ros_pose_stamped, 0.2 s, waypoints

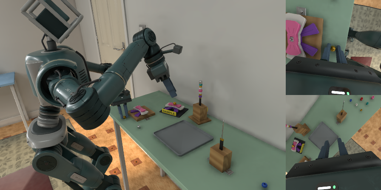R 417 -404 1057, 38 -18 -91, -42 -91 0, 28. L 307 -23 796, 3 -29 -96, -100 -9 0, 19. Base. Camera 110 -996 1337, 28 87 -39, 94 -34 -8
right_pose: {position: {x: 0.4170, y: -0.4036, z: 1.0568}, orientation: {x: 0.954, y: -0.212, z: 0.209, w: 0.046}}
right_gripper: {position: 0.0278}
left_pose: {position: {x: 0.3067, y: -0.0233, z: 0.7961}, orientation: {x: 0.732, y: -0.665, z: 0.110, w: 0.101}}
left_gripper: {position: 0.0191}
base: {forward: 0.0000, left: 0.0000, turn_left: 0.000}

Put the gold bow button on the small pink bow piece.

right_pose: {position: {x: 0.4168, y: -0.4035, z: 1.0567}, orientation: {x: 0.954, y: -0.212, z: 0.209, w: 0.046}}
left_pose: {position: {x: 0.3066, y: -0.0232, z: 0.7964}, orientation: {x: 0.732, y: -0.665, z: 0.110, w: 0.101}}
left_gripper: {position: 0.0000}
base: {forward: 0.0000, left: -0.0001, turn_left: 0.000}
